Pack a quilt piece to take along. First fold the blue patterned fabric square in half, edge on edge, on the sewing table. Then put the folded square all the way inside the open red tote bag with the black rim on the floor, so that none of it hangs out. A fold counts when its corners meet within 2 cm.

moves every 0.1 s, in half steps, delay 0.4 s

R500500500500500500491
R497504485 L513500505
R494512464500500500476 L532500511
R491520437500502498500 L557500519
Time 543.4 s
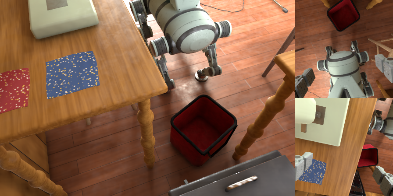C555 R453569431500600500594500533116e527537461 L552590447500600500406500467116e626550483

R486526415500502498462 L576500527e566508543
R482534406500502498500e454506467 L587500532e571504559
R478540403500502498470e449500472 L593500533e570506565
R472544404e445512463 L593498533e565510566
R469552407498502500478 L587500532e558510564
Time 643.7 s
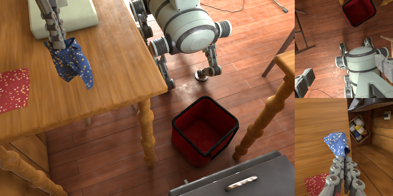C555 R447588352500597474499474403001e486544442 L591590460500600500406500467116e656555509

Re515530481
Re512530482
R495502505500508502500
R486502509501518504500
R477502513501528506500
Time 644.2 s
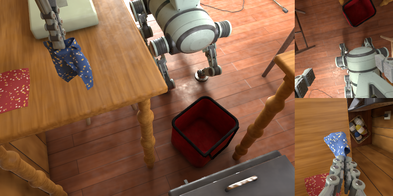C555 R446588352500597474499474403001e491551437 L591590460500600500406500467116e656555509

R472504516503532507500
R469504520502534509500
R469504520502536509500
R469502518502536509500
R469504518502536509500
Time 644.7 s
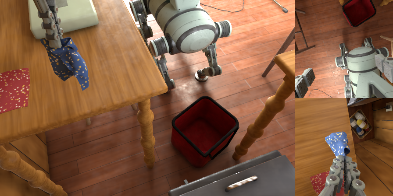C555 R444588354494597475488474404001e495555435 L591590460500600500406500467116e656555509

R469504520502536509500
R471502518502536509500
R474504517502536509500
R478508518500534508500
R498518518500522510500
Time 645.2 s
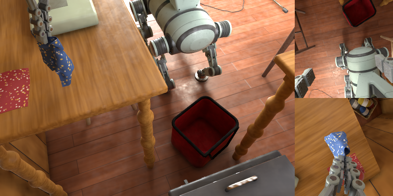C555 R435589359479596481458474413001e498558434 L591590460500600500406500467116e656555509

R521530517502506511500
R538538514502496511500
R546544514502492511500
R548542513504488511500
R548538513508486512500
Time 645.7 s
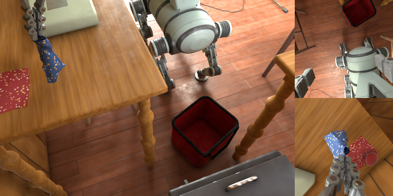C555 R430591364467594490436470429001e502563432 L591590460500600500406500467116e656555509

R548536513507484514500
R548534513507482514500e565540521
R548534513507482514500
R547536510507482514500
R547534510509480514500
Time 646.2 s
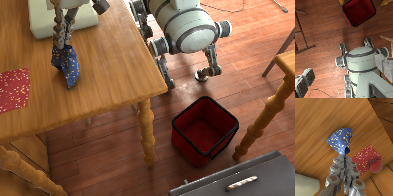C555 R442602368458590489446466423001e523572435 L591590460500600500406500467116e656555509

R542530513511480515500e543572518
R540528513511482515500e527628506 Le502502500
R543530509513480515500e510644502
R545528508513478515500e502628511
R545528510513480515500e499606516
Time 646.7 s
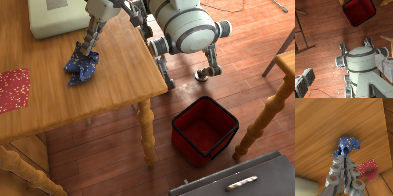C555 R455612371448584487466465412001e541582442 L591590460500600500406500467116e656555509

R541526511513482513500e496586518
R535522510512484513500e494570517
R520514504507490508500e495542511
R506506501e497514503
hold
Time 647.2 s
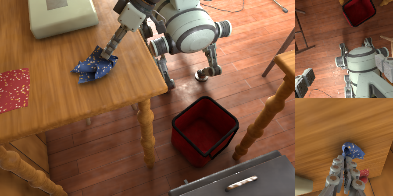C555 R467619374438577485489472405001e545616445 L591590460500600500406500467116e656555509

hold
R500500500500500500518
hold
hold
hold
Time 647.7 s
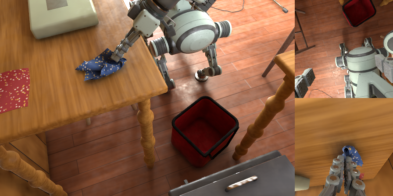C555 R472622376435574484498477403001e544625448 L591590460500600500406500467116e656555509

hold
hold
R500500500500500500524
R506494501
R512486503500500500527
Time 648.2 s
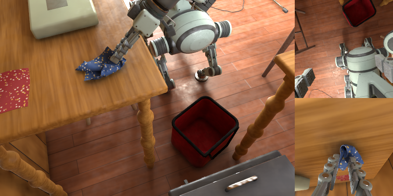C555 R472622376435574484498477403019e544625448 L591590460500600500406500467116e656555509

R514474503499504494500e490490488
R512462503497508485515e475482472
R506450501495514476500e473456463
R502442502494520470511
R486450497494530464500
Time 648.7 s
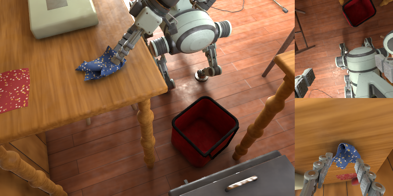C555 R474620376435575484498477403052e545625448 L591590460500600500406500467116e656555509

R467466493497538458503e449404454
R453478490500540455500e442388458 Le498498500
R449480489498540454504e436378467
R452480487497538458500e431386479
R454482488498536461500e421398485
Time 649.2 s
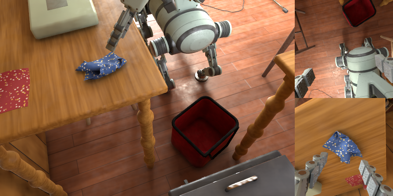C555 R473607376455589491471476407069e537610438 L591590460500600500406500467116e656555509

R463486490499530469500e432422493
R473490492496522479500e453444500
R487494495496510489500e477470503
hold
R500500500500500500500
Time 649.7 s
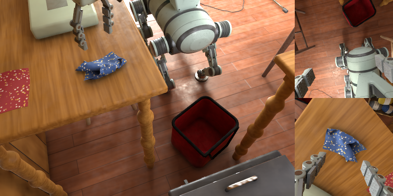C555 R460602373493600501434496425075e517580430 L591590460500600500406500467116e656555509

hold
R500500500500500500495
R500516500500490500500e508500502
R500538502500474500485e519500506
R500558502500460502500e523500505
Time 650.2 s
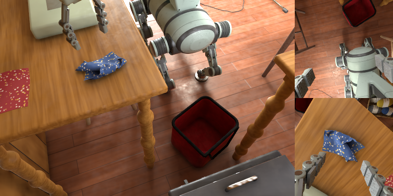C555 R457601372500600500428500430075e510572430 L591590460500600500406500467116e656555509

R502570502500452502494e525506506
R502570502500460500500e522516503
R500564500500476500500
R500554500500490500500
R502544500
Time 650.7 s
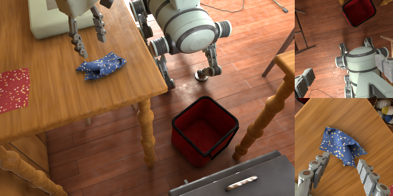C555 R457611373500600500446500416058e513572431 L591590460500600500406500467116e656555509

R500534500
R500528500
R500516500
hold
hold
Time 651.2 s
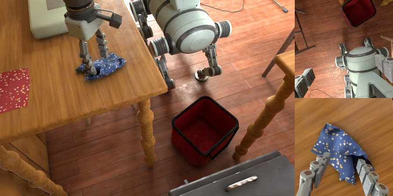C555 R457626373500600500460500408057e518577431 L591590460500600500406500467116e656555509

R500506500500500500508
hold
hold
hold
hold
hold
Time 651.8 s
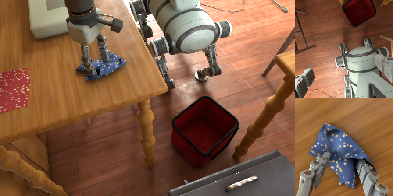C555 R457628373500600500460500408058e518579431 L591590460500600500406500467116e656555509

R500504502500500500508
R499504504
R499504504500500500510
R499504506
R499504506500500500510
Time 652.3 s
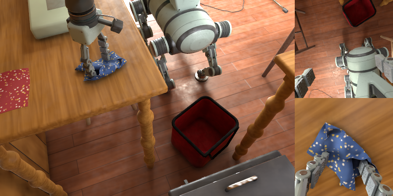C555 R457629373500600500460500408066e518579431 L591590460500600500406500467116e656555509

R499504506
R499504504500500500511
R499504504
R499506506500500500511
R499506506
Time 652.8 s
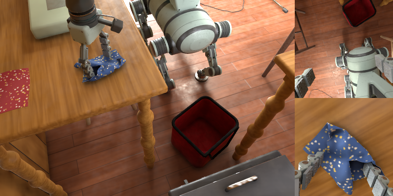C555 R457630374500600500460500408086e519580431 L591590460500600500406500467116e656555509

R499504506500500500511
R499506506
R499508504
R499508504
R499500504
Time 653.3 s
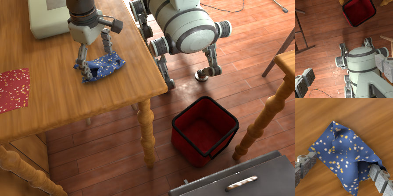C555 R457631375500600500460500408105e520580431 L591590460500600500406500467116e656555509

R499480504
R500462502500506500496
R498450500500516500500
R498448498500530500488
R499448496500544500500
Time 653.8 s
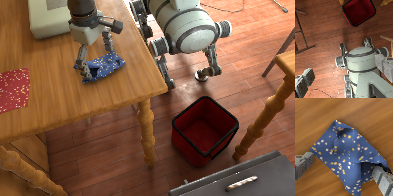C555 R456632377500600500460500408113e521581431 L591590460500600500406500467116e656555509

R499450496500554500482
R499450496500558500500e485472503
R498456498500552500496e486462507
R498466498500538500500e487470505
R498480498500524500500
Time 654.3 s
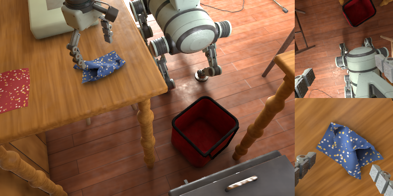C555 R456620377500600500441500419102e519575432 L591590460500600500406500467116e656555509

R500492498500512500500
R500498500
hold
hold
R498506502499518496487
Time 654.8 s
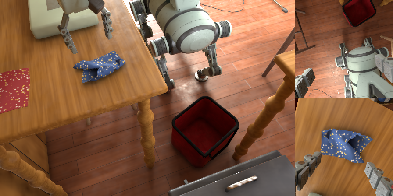C555 R456609376500600500413500450090e515568433 L591590460500600500406500467116e656555509

R496510501500538492468
R491514502500552490500e484486500
R491516502501562488460e483482502
R491516502499566487460
R491516502501568488460
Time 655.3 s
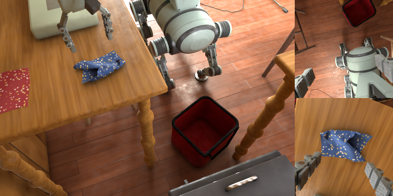C555 R455610376502600500408502460090e515568433 L591590460500600500406500467116e656555509

R491518502501568488468
R493520503499564487476
R493530503500548490500
R496540501501528494500
R498544500500512498500
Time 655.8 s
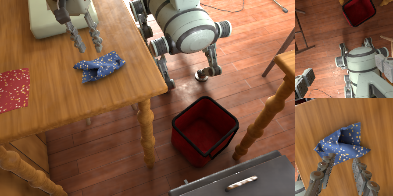C555 R453614376512599496403513520030e511567432 L591590460500600500406500467116e656555509

R500542500500504500500
R500536500
R500528500500500502513
R504514501503500507500
R508506500508498512527
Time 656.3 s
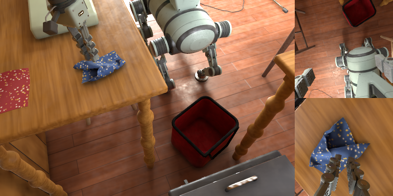C555 R452624377516598491415519549014e511571431 L591590460500600500406500467116e656555509

R510506500508498512500
R512506503507500508540
R509508504505500505537
R510508502503500505538
R510506502503500503500
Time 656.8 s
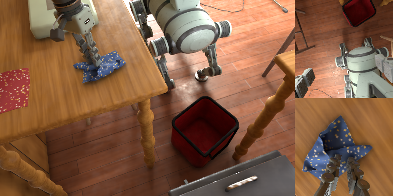C555 R453628377510599494414512549014e514574431 L591590460500600500406500467116e656555509

R508504502503500503520
R508506502
R508506502502500502514
R506506501
R506508501500500500511
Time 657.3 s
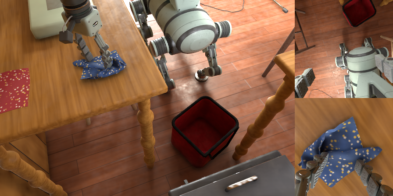C555 R455629377505600497413506550068e519577431 L591590460500600500406500467116e656555509

R505508503500500500500
R504508501500500500508
R504508501
R504508501500500500507
R506508501
